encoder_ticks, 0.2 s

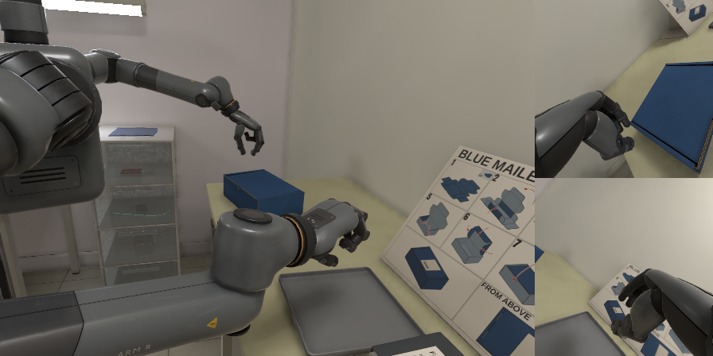R joints -53 53 20 128 -36 3 94, 432 -389 139, 63 11 -77, 76 7 64, 34, tips 17 21 123, 26 72 124, 6 72 124, -13 40 67. L joints 67 83 -73 117 74 -43 28, 598 215 139, 1 0 -100, -87 49 -1, 17, tips 17 -30 123, 25 -63 124, 6 -63 125, -13 -40 67. Torso joints 622. Base. Camera 74 -711 407, 52 79 -32, 84 -53 4
1448,2655,2279,3502,1634,2081,3116,34,17,21,123,26,72,124,6,72,124,-13,40,67,2814,2996,1217,3381,2895,1559,2370,17,17,-30,123,25,-63,124,6,-63,125,-13,-40,67,622,0,0,2048

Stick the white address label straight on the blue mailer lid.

1458,2412,2316,3487,1530,2197,3069,34,17,21,123,26,72,124,6,72,124,-13,40,67,2813,2995,1216,3380,2891,1560,2372,17,17,-30,123,25,-64,124,6,-64,124,-13,-40,67,623,0,0,2048
